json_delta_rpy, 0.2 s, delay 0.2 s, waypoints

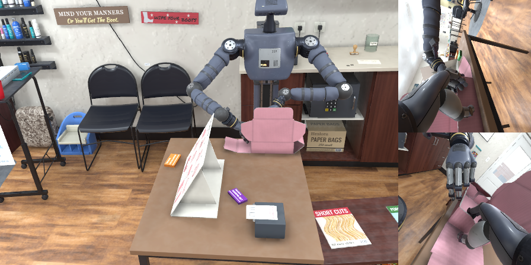R 504 -114 822, 1 24 -97, 0 97 24, 22, tips 15 29 124, 24 65 125, 6 65 125, -10 40 66, -21 39 60. L 433 -32 851, 63 -1 -78, -16 98 -14, 48, tips 15 -16 124, 24 -79 125, 6 -78 126, -10 -40 66, -21 -39 60. Base. Camera 2164 -158 1828, -86 -12 -49, -10 99 -6

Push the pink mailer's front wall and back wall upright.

{"right": {"position": {"x": 0.7, "y": -0.4, "z": -3.5}, "rotation": {"roll": 0.0, "pitch": 0.4, "yaw": 0.0}, "grip": 0.25, "thumb": {"thumb_x": 1.1, "thumb_y": -2.4, "thumb_z": 0.7}, "index": {"index_x": 0.4, "index_y": 0.3, "index_z": 0.3}, "middle": {"middle_x": 0.0, "middle_y": 0.2, "middle_z": 0.1}, "ring": {"ring_x": -1.0, "ring_y": -1.0, "ring_z": 1.0}, "little": {"little_x": -0.1, "little_y": 1.0, "little_z": -0.7}}, "left": {"position": {"x": 5.1, "y": -6.2, "z": 0.9}, "rotation": {"roll": 0.0, "pitch": 0.0, "yaw": -1.0}, "grip": 0.51, "thumb": {"thumb_x": 0.0, "thumb_y": -0.1, "thumb_z": 0.6}, "index": {"index_x": 0.1, "index_y": -0.5, "index_z": 0.3}, "middle": {"middle_x": -0.4, "middle_y": -2.3, "middle_z": 0.5}, "ring": {"ring_x": -0.5, "ring_y": 0.4, "ring_z": -0.6}, "little": {"little_x": 0.7, "little_y": 0.1, "little_z": -0.8}}}
